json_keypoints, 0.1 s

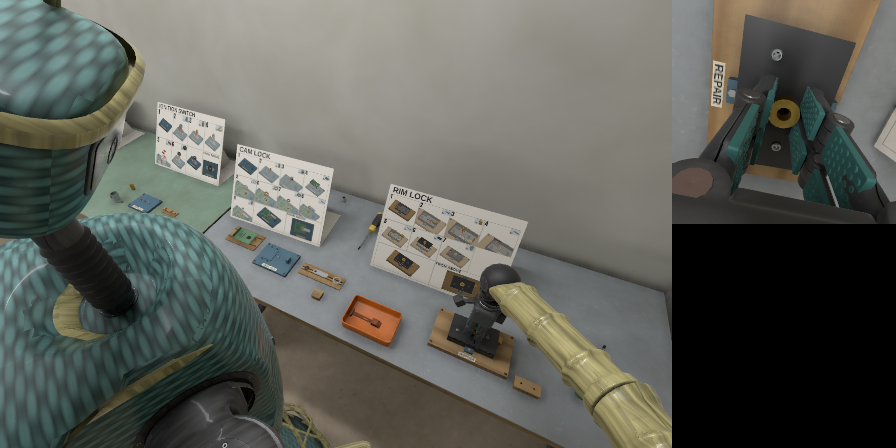R 714 -164 65, 0 1 -100, 92 40 0, 23. Base. Camera 144 -341 976, 39 59 -71, 82 -58 -3
{"arm": {"points": [714.3, -165.0, 185.1, 694.6, -172.9, 65.1, 734.2, -155.8, 65.2]}, "base": [0.0, 0.0, 0.000]}

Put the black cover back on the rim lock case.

{"arm": {"points": [713.6, -166.0, 185.7, 698.3, -171.9, 65.6, 729.0, -158.7, 65.7]}}
